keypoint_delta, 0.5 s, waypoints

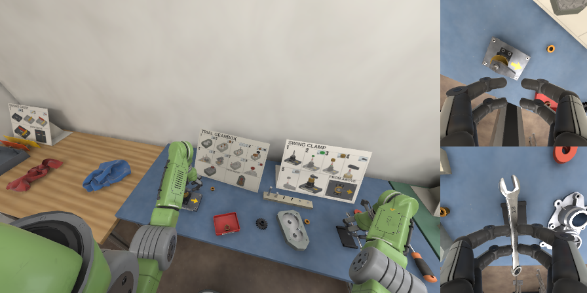R 596 753 258, 0 100 -1, 97 0 -24, 7, tips 18 -11 129, 18 12 131, -18 13 131, -18 -9 129. L -150 670 430, 0 100 0, 98 0 21, 20, tips 18 18 130, 18 -18 131, -18 -18 130, -18 18 130. Base. Camera 829, 0 67 74, 100 0 0

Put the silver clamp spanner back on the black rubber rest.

R500555499509501501495500504t500502499i500493495m500492495r500505498 L500500500496500499505500501i500500500m500500500r500499500 B500500500
